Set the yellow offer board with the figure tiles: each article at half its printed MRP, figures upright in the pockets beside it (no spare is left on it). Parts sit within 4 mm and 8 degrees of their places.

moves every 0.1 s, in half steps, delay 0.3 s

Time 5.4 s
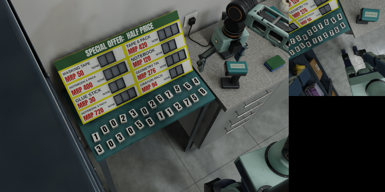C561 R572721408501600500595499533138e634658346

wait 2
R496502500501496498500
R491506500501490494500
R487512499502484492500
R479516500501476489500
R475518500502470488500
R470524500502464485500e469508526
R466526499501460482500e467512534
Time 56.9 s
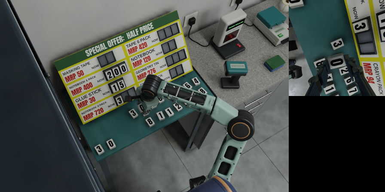C561 R503806407489598518453479586041e590740356

R568460600524498514500e556524495
R564462598524498514500e552528502
R564464602524500514500e546530503
R562464601525500512500e540530506
R563468604525502512500e537534512
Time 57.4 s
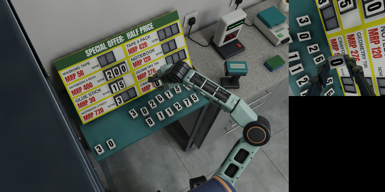C561 R522793436476588540457453577041e605744352

R561470608526502515500
R558476606524500514500
R545486596524500511500
R526500581520500509500
R510506552
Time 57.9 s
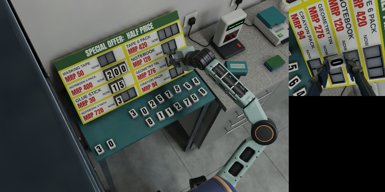C561 R540784465466574558464432564041e615753356

R497508521
hold
hold
R498500499
hold
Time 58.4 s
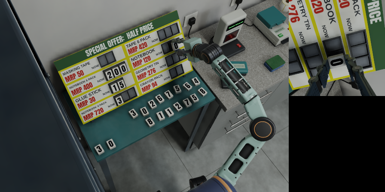C561 R545784479462565566467424556041e617761362

R497502501
R495506504502500501500
R492512509
R491514511
R493512512
R495506509
R498502503500500500510
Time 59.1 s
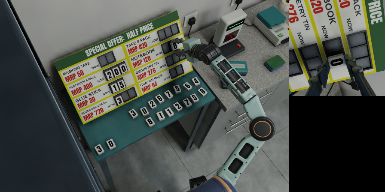C561 R544785480462564566467423555041e617761362

R499502502500500500509
Re503508504
hold
hold
hold
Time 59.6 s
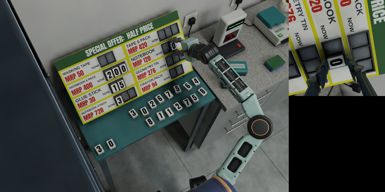C561 R543787482462564566467424556050e616762364

hold
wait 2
R506488490
R514480476498500499500
R527488456487498490500
R535506442475494479500
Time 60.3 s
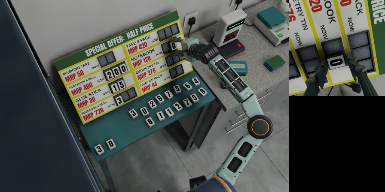C561 R543787482462564566467424556050e616763365

R540530433466492472500
R541554431460490469500e478492511
R540572433456490468500e474502522
R537580438456490468500
R534586443456488468500
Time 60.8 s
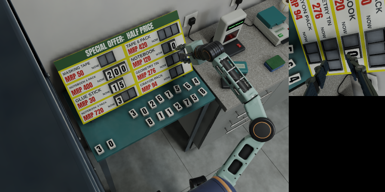C561 R551789468471581551454442567050e616758360

R531590449455488470500
R523584463461490476500
R514574476468492480500e465534547
R507550488480494487500
R502526497
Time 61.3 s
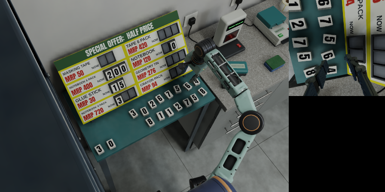C561 R560809453491598515437482576050e608760368

hold
hold
hold
hold
R500510500
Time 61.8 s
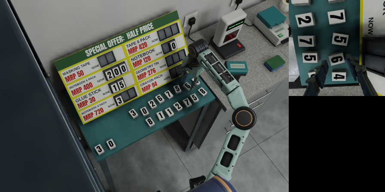C561 R562820450500600500433500575050e604765374

R500520500
R502524501
R500520500
R500514500
R500508500500502500482
R500504500
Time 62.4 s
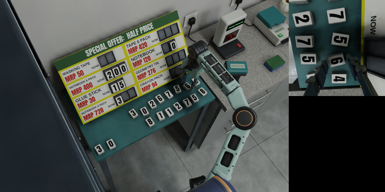C561 R562824450500600500433500575050e605766374

R500502500
R500502500
hold
hold
R500480500
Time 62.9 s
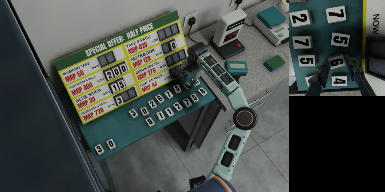C561 R562826450500600500434500575041e605766374

R499456502502500501500
R490434506514504508500e509476480
R481422514528508516500e529470461
R470412525537510523500
R458406534542510528500
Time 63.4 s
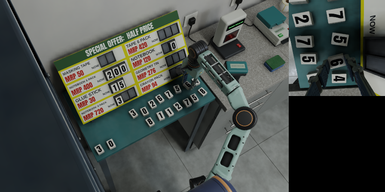C561 R562821450500600501434499575041e604765374

R452410540542510531500
R447416546542510531500e529488468
R444422551541510532500e526498478
R441432556541510532500e520502484
R446454559538508530500
